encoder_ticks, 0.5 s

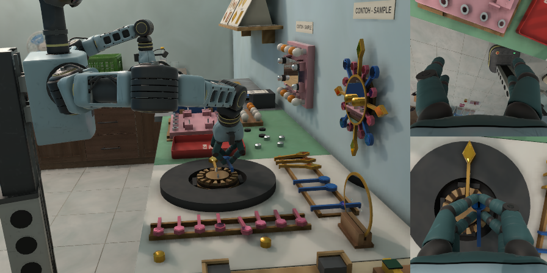R joints 104 63 -114 107 -71 58 -133, 476 -197 85, 9 41 -91, 98 -19 1, 0, tips 19 -6 131, 19 7 131, -19 10 131, -19 -10 131. L joints 152 84 -132 113 103 -106 118, 382 394 227, 0 0 -100, 0 -100 0, 112, tips 19 66 131, 19 -66 131, -19 -66 131, -19 66 131. Torso joints 714. Base. Camera 53 -1240 488, 31 90 -29, 94 -34 -4
3234,2761,749,3266,1243,2703,538,0,19,-6,131,19,7,131,-19,10,131,-19,-10,131,3774,3005,543,3330,3215,847,3391,112,19,66,131,19,-66,131,-19,-66,131,-19,66,131,714,0,0,2048

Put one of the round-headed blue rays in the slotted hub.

3198,2632,762,3334,1298,2750,281,0,19,-4,130,19,3,129,-19,6,129,-19,-5,129,3778,3001,547,3326,3221,841,3391,112,19,66,131,19,-66,131,-19,-66,131,-19,66,131,709,0,0,2048
